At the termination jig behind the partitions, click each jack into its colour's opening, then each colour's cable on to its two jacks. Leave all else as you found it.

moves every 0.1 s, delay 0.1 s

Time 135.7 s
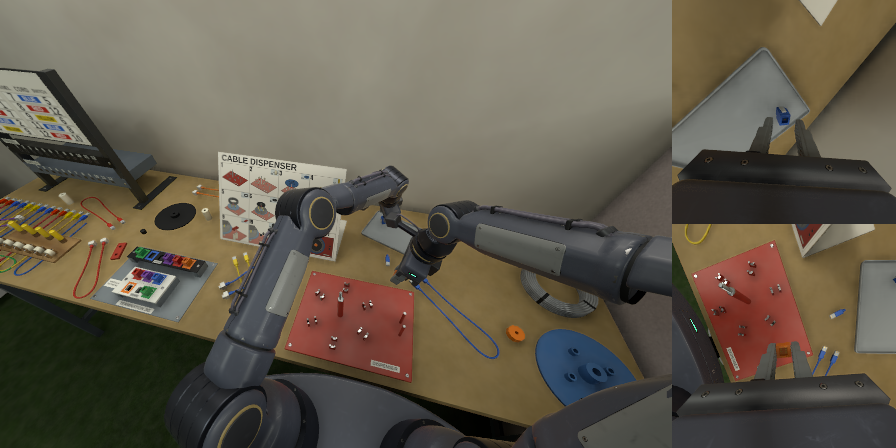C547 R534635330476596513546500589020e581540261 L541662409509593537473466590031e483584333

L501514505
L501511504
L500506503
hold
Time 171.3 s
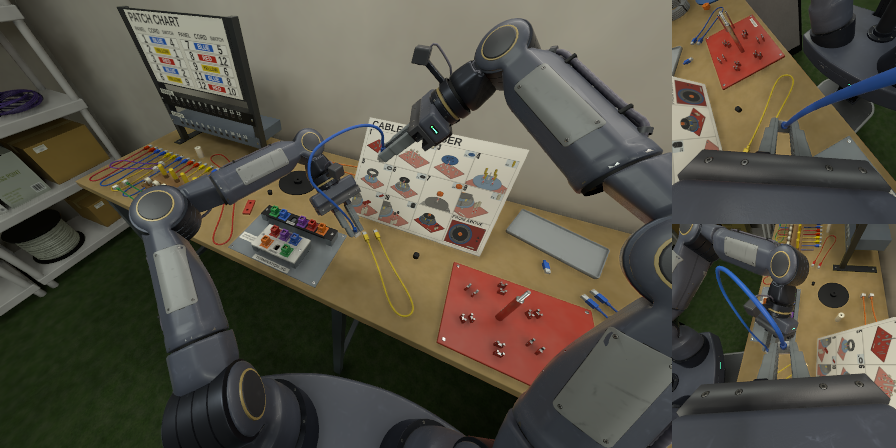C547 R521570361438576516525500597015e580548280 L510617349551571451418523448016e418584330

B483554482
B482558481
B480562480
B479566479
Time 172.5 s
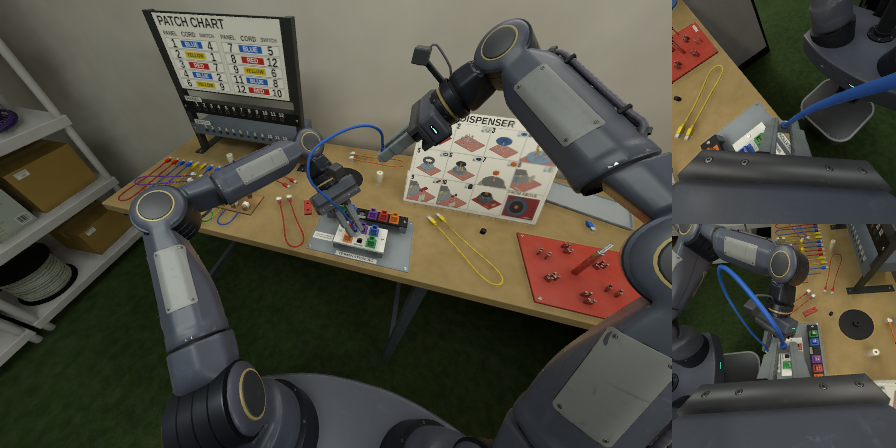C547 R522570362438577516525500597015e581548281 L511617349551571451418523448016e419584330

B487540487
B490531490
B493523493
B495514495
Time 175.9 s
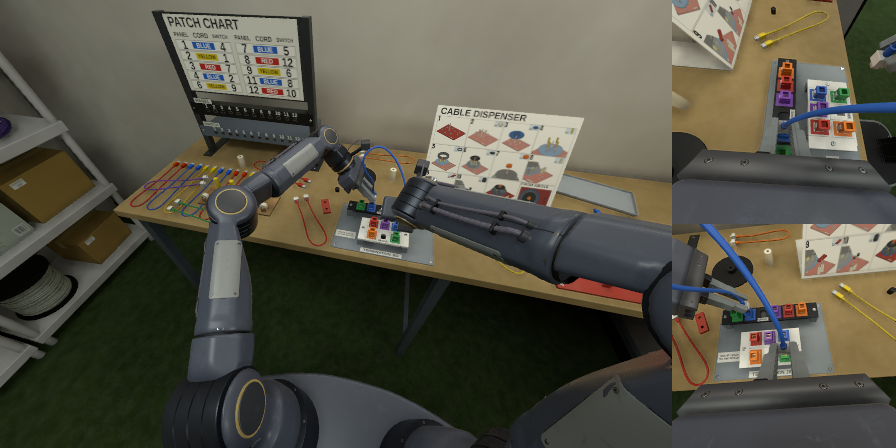C547 R541616363515576563597499478015e564536263 L527630397567573485477500403016e444592341

hold
hold
L501500498500500501500
L500502498501500502500
L500505499501499503500
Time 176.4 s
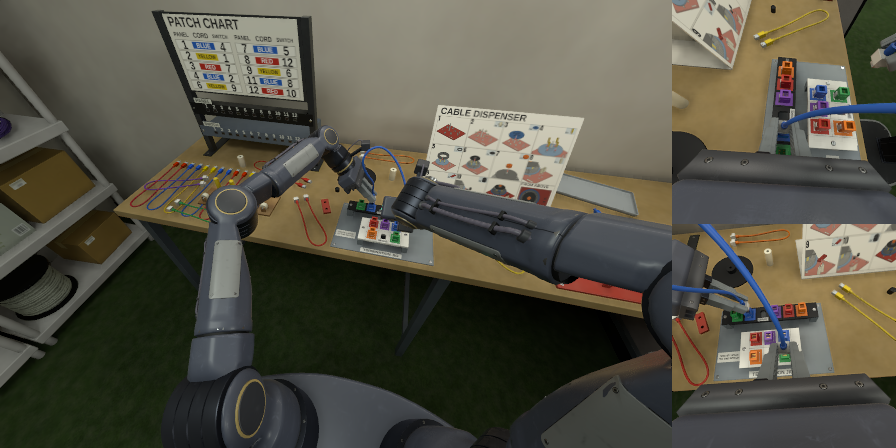C547 R541616363515576563597499478015e564536263 L527630397566574485477500403016e444592341

L500508499501499503500
L501509498
L501511498500500502500
L502513499
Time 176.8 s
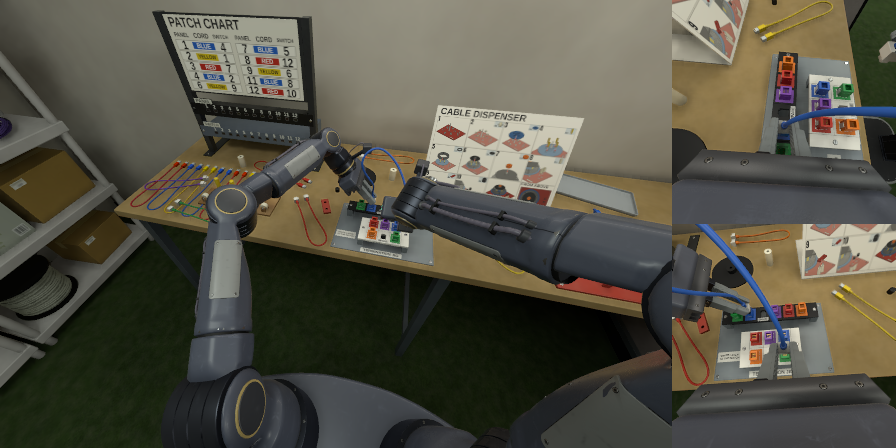C547 R541616363515576563597499478015e564536263 L527632397564575486478501402016e444592341

L502514499500500503500
L502514498
hold
R500499499
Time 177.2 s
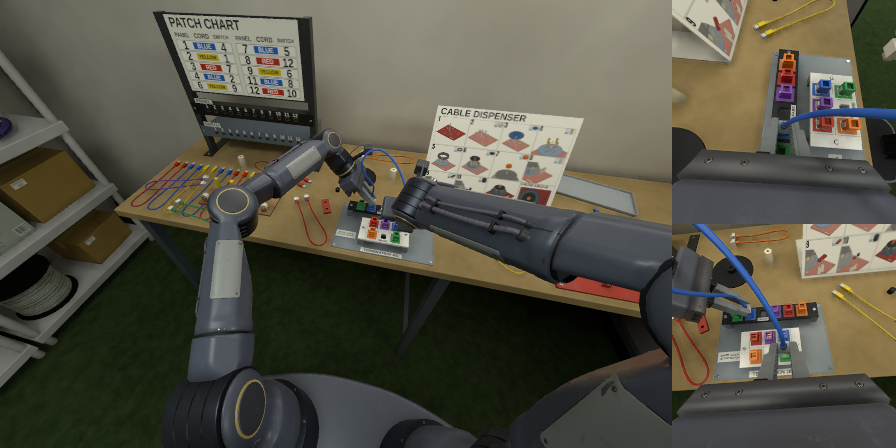C547 R541616363515576563597499478015e564536264 L527633397563576487478501402016e445592341

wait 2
L503511498
hold
L502506498
L500502498500501501510
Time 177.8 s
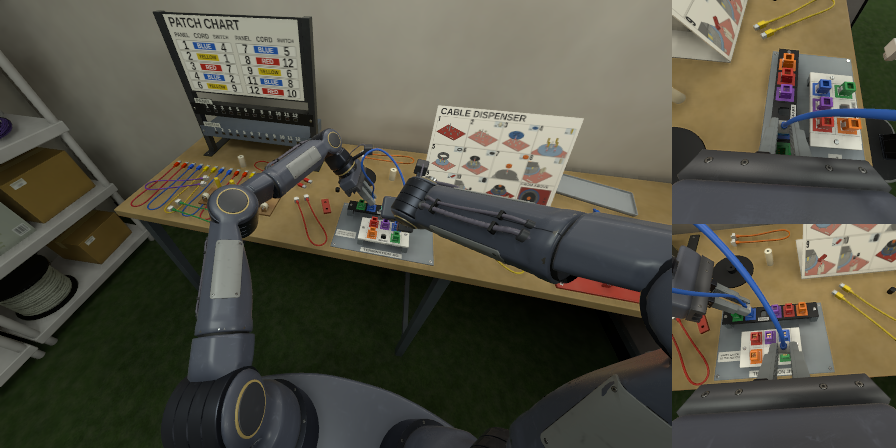C547 R541616363515576563597499478015e564536264 L527633397563577487478501402016e445592341

L500501498500501501509
hold
hold
R500500499 L500498499
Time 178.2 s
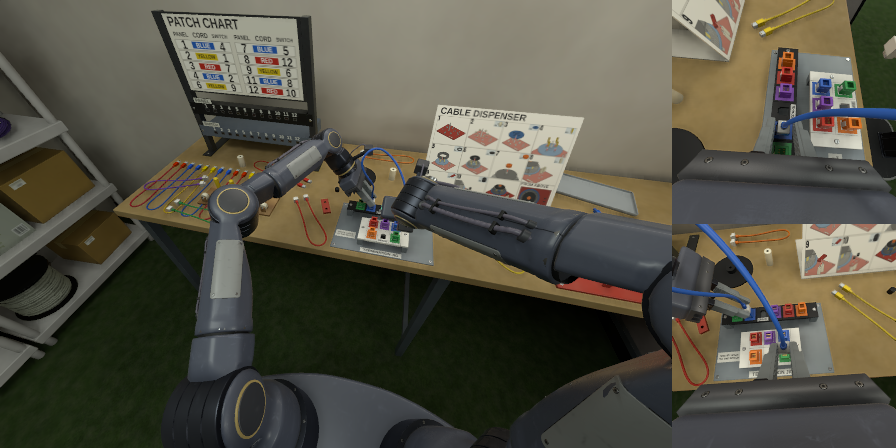C547 R541616363515576563597499478015e564536263 L527634396562577486478500403025e445592341

R501504502 L496496500
R502510506 L492492501
R503519513501500500500 L485484503500500499500
R504525518502500500500 L478476503
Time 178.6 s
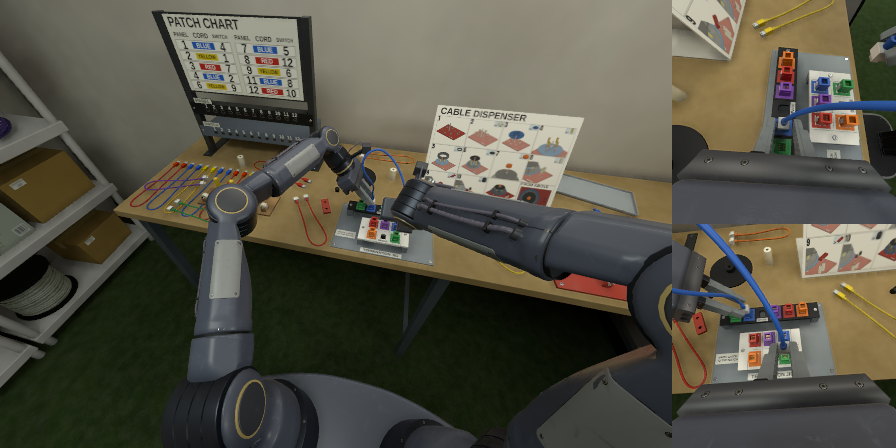C547 R541619365515576563597500478015e563537265 L525632397562577486478500403025e444591341

R503524520 L471469502499500498500
R504520518 L467463497499500497503
R504513513 L463461491
R502506507501500500500 L463463484
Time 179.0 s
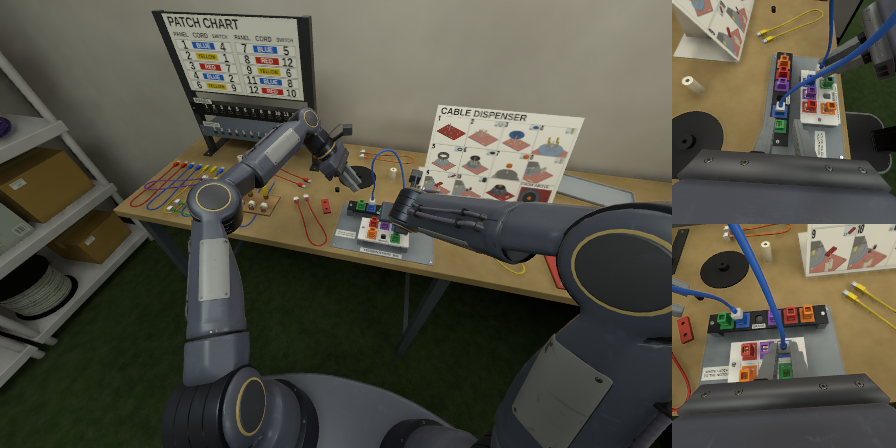C547 R543629373515575564597500477015e559540274 L512618397565575485478500402025e439586338

R501502502 L467469483
L472475485
L484485490e488496493
L492492494
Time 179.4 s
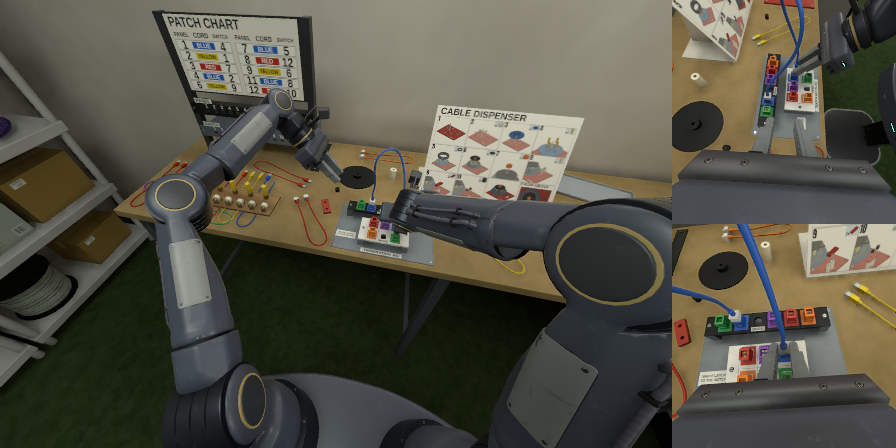C547 R543630375515575565597500478015e558541277 L499606391565575486478500402028e428578331

hold
hold
R500499499
L500499499
hold
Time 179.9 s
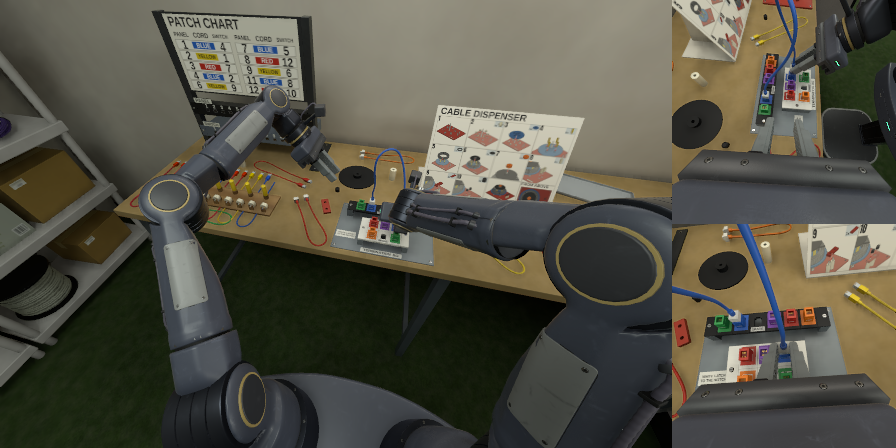C547 R543630375515575565597500477015e558541277 L498605390565575485478500403028e426578330

hold
R501501499
R501503499
R500505499
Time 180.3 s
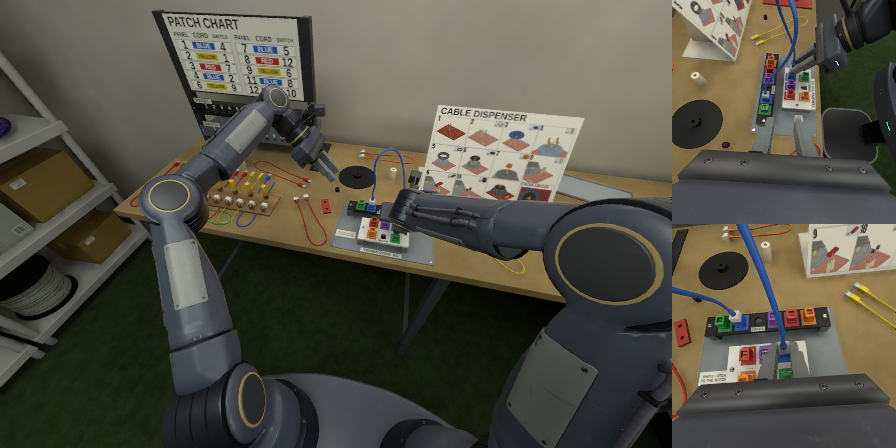C547 R543630375515575565597500478015e558541277 L497605391565575485478500403028e426578330

R500507499499500501500
R500509500
R501510500498500500500
R501512501 L501500499
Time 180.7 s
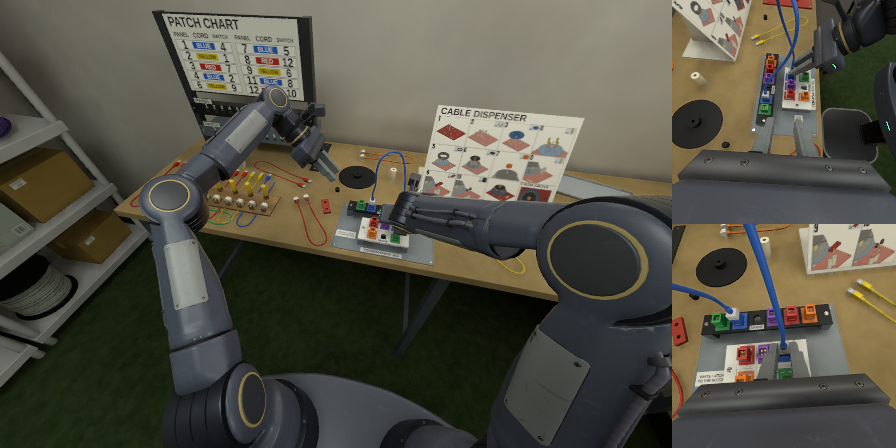C547 R543632375515575564597500477015e557542278 L497605391565575485478500403028e426578330

R501512501
R501511501
R501511502498499501500
hold
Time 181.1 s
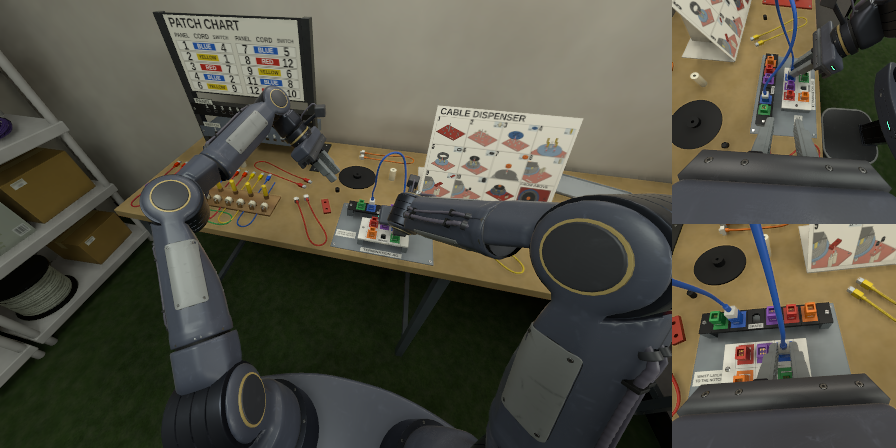C547 R543633376515576564597500477016e557542280 L498605391565575485478500403028e426578331

hold
hold
R501506500
R501502499499500500510
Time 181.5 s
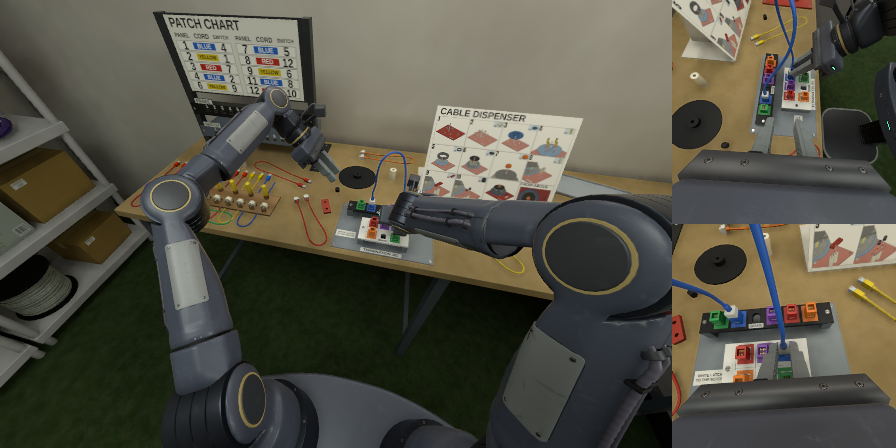C547 R543633376514576563598500478016e557542280 L498605391565575485478500403028e426578331

R501501498499500500509
hold
hold
L499499497500499500512
